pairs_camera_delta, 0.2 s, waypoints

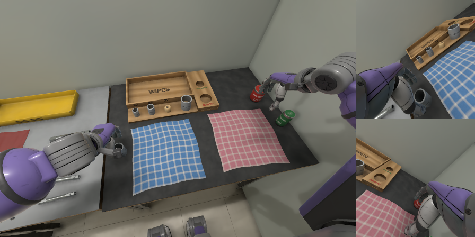R 328 -74 536, 0 56 83, -5 -83 56, 71, tips 15 4 125, 21 90 126, 4 90 125, -13 90 122. L -219 93 518, 0 56 83, 15 82 -55, 62, tips 15 -8 124, 21 -85 126, 4 -86 125, -12 -86 122. Base. Head -11 56. Camera 556, 0 -56 -83

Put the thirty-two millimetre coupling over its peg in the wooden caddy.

R: position x=+0 y=+1 z=-1 rotation rx=+0.0 ry=+0.0 rz=+0.0 grip=-1 thumb thumb_x=+0 thumb_y=+0 thumb_z=+0 index index_x=+0 index_y=+0 index_z=+0 middle middle_x=+0 middle_y=+0 middle_z=+0 ring ring_x=+0 ring_y=+0 ring_z=+0 | L: position x=+0 y=+10 z=+16 grip=-22 thumb thumb_x=+0 thumb_y=-12 thumb_z=+0 index index_x=+0 index_y=+11 index_z=+0 middle middle_x=+0 middle_y=+12 middle_z=+0 ring ring_x=+0 ring_y=+12 ring_z=+0 | base forward=+0 left=+0 turn_left=+0.0
